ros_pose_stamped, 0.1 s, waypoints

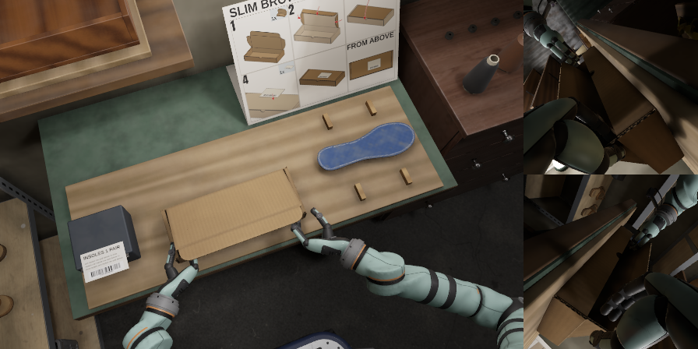R 463 -99 76, 98 -4 -19, 6 100 7, 22, tips 12 23 104, 18 55 105, 3 59 106. L 502 187 71, 99 -1 -17, 0 100 -7, 0, tips 12 -35 102, 15 -44 103, 3 -47 104. Base. Camera 244 88 993, 35 -13 -93, -36 -93 0
right_pose: {position: {x: 0.4631, y: -0.0992, z: 0.0761}, orientation: {x: 0.044, y: 0.769, z: 0.008, w: 0.637}}
right_gripper: {position: 0.0217}
right_thumb: {thumb_x: 0.0125, thumb_y: 0.0227, thumb_z: 0.1042}
right_index: {index_x: 0.0176, index_y: 0.0555, index_z: 0.1052}
right_middle: {middle_x: 0.0034, middle_y: 0.0586, middle_z: 0.1058}
left_pose: {position: {x: 0.5021, y: 0.1874, z: 0.0709}, orientation: {x: -0.020, y: 0.765, z: -0.026, w: 0.643}}
left_gripper: {position: 0.0000}
left_thumb: {thumb_x: 0.0124, thumb_y: -0.0350, thumb_z: 0.1022}
left_index: {index_x: 0.0152, index_y: -0.0443, index_z: 0.1030}
left_middle: {middle_x: 0.0032, middle_y: -0.0469, middle_z: 0.1042}
base: {forward: 0.0000, left: 0.0000, turn_left: 0.000}

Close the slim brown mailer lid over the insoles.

right_pose: {position: {x: 0.4508, y: -0.1321, z: 0.0853}, orientation: {x: 0.064, y: 0.786, z: -0.004, w: 0.615}}
right_gripper: {position: 0.0361}
right_thumb: {thumb_x: 0.0125, thumb_y: 0.0132, thumb_z: 0.1042}
right_index: {index_x: 0.0176, index_y: 0.0656, index_z: 0.1052}
right_middle: {middle_x: 0.0034, middle_y: 0.0657, middle_z: 0.1048}
left_pose: {position: {x: 0.5024, y: 0.1868, z: 0.0692}, orientation: {x: -0.020, y: 0.766, z: -0.025, w: 0.642}}
left_thumb: {thumb_x: 0.0208, thumb_y: -0.0574, thumb_z: 0.0905}
left_index: {index_x: 0.0162, index_y: -0.0303, index_z: 0.0960}
left_middle: {middle_x: 0.0032, middle_y: -0.0450, middle_z: 0.1035}
